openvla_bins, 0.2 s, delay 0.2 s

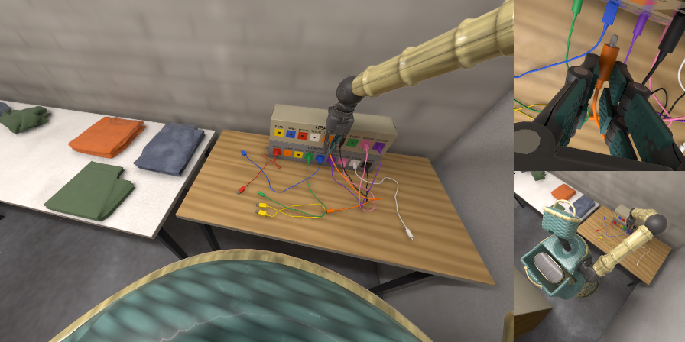R 297 -101 754, 1 65 76, 98 14 -13, 13. Base. Camera 702, 0 -65 -76

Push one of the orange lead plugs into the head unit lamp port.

128 128 129 128 128 128 0 128 128 128
